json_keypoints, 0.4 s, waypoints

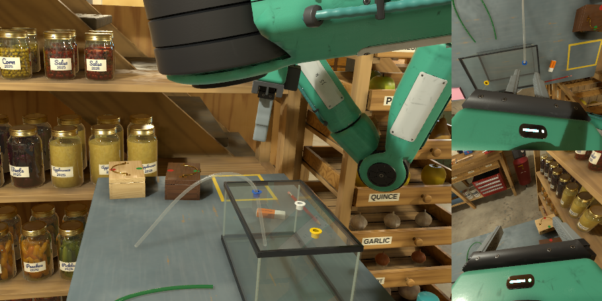R 564 -365 293, 85 14 -51, 13 -99 -5, 110. L 414 -171 232, 9 -8 -99, -8 -99 7, 30. Camera 438 537 414, 5 -95 -30, -100 -6 5
{"right": {"points": [461.5, -381.4, 353.2, 555.3, -300.8, 295.6, 572.2, -429.5, 289.6]}, "left": {"points": [403.4, -161.4, 351.2, 412.3, -195.6, 233.8, 416.5, -146.3, 230.3]}}

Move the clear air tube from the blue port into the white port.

{"right": {"points": [461.5, -381.1, 353.3, 555.3, -300.5, 295.6, 572.2, -429.2, 289.6]}, "left": {"points": [403.8, -170.3, 343.0, 422.0, -193.5, 224.1, 417.0, -144.1, 224.1]}}
